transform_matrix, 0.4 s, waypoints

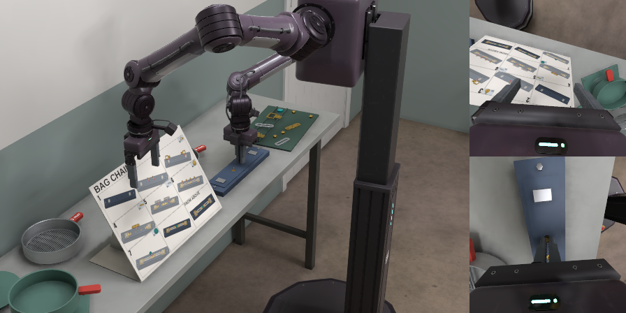R 376 -85 42, 0 0 -100, -99 16 0, 5. L 434 463 288, 0 0 -100, 0 100 0, 110. Base. Camera -409 1855 1259, 33 -80 -50, -93 -38 -2
right matrix: -0.159 -0.987 -0.001 0.376 -0.987 0.159 0.000 -0.085 0.001 0.001 -1.000 0.042; gripper: 0.005
left matrix: -1.000 0.001 -0.002 0.434 0.001 1.000 -0.002 0.463 0.002 -0.002 -1.000 0.288; gripper: 0.110
base: 0.000 0.000 0.000

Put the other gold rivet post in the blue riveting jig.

right matrix: -0.159 -0.987 -0.001 0.377 -0.987 0.159 0.000 -0.085 0.001 0.001 -1.000 0.037; gripper: 0.000
left matrix: -1.000 0.001 -0.001 0.434 0.001 1.000 -0.001 0.463 0.001 -0.001 -1.000 0.288
